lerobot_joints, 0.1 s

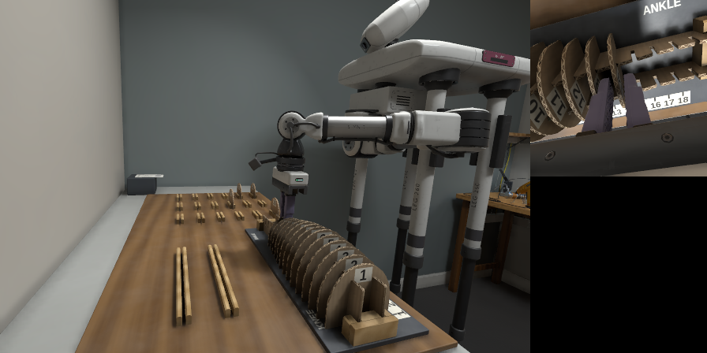R joints -92 96 88 123 84 88 -31, 593 203 85, 1 -1 -100, 0 -100 1, 14. Torso joints 615. Base. Camera 842 786 286, -31 -94 -16, -95 30 5
{"j1.pos": -91.8, "j2.pos": 96.0, "j3.pos": 87.8, "j4.pos": 122.7, "j5.pos": 83.8, "j6.pos": 88.0, "j7.pos": -31.1, "grip.pos": 12, "t1.pos": 614.7, "forward.pos": 0.0, "left.pos": 0.0, "turn_left.pos": 0.0}

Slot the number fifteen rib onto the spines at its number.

{"j1.pos": -91.9, "j2.pos": 96.9, "j3.pos": 86.2, "j4.pos": 122.5, "j5.pos": 82.2, "j6.pos": 88.8, "j7.pos": -31.0, "grip.pos": 12, "t1.pos": 614.8, "forward.pos": 0.0, "left.pos": -0.1, "turn_left.pos": 0.0}
